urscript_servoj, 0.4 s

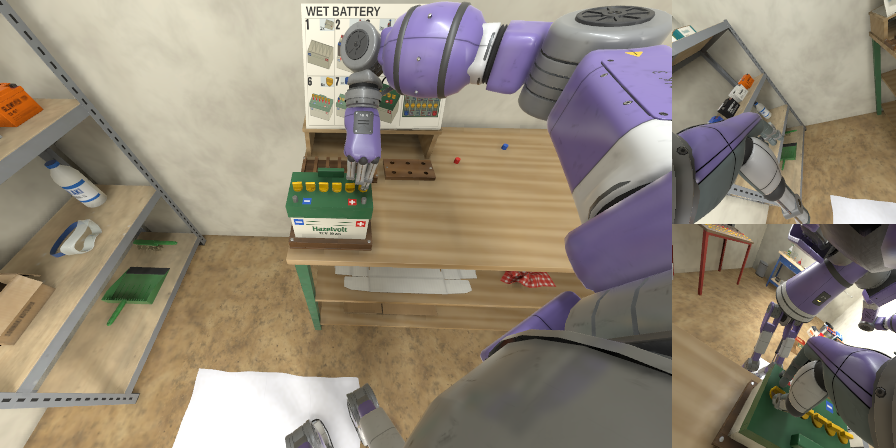R joints 113 52 -101 83 126 -100 -118, 422 -256 1028, 0 1 -100, -86 50 0, 4, tips 15 33 124, 15 61 125, 6 43 74, -10 41 66. L joints 4 54 50 134 69 -99 15, 330 398 1094, 0 0 -100, -100 0 0, 96, tips 15 12 123, 21 -106 124, 4 -106 125, -13 -107 122. Torso joints 484. Base. Head -27 53. Camera 124 -34 1366, 53 -28 -80, -46 -89 0
servoj([1.9657, 0.9030, -1.7660, 1.4547, 2.1979, -1.7412, -2.0626]) # right
rq_move(244) # right
set_thumb([0.015, 0.033, 0.124]) # right
set_index([0.015, 0.061, 0.125]) # right
set_middle([0.006, 0.043, 0.074]) # right
set_ring([-0.010, 0.041, 0.066]) # right
servoj([0.0658, 0.9488, 0.8678, 2.3446, 1.2115, -1.7241, 0.2568]) # left
rq_move(0) # left
set_thumb([0.015, 0.012, 0.123]) # left
set_index([0.021, -0.106, 0.124]) # left
set_middle([0.004, -0.106, 0.125]) # left
set_ring([-0.013, -0.107, 0.122]) # left
set_torso([0.484])
set_base([0.000, 0.000, 0.0000])
set_head([-0.4794, 0.9314])

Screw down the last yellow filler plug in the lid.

servoj([1.9628, 0.9012, -1.7694, 1.4547, 2.1934, -1.7371, -2.0510]) # right
rq_move(251) # right
set_thumb([0.015, 0.036, 0.124]) # right
set_index([0.016, 0.057, 0.125]) # right
set_base([0.000, 0.000, 0.0001])
set_head([-0.4786, 0.9303])
